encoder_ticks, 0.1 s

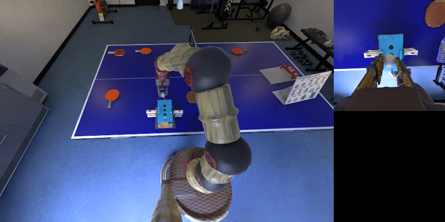R joints -19 14 29 85 0 51 19, 594 192 341, 0 1 -100, -1 -100 -1, 36. Torso joints 324. Base. Head -3 60. Camera 44 191 1038, 49 -3 -87, -5 -100 0
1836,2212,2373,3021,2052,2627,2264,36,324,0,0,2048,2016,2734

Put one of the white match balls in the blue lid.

1840,2224,2382,3019,2052,2609,2260,35,324,0,0,2048,2015,2734
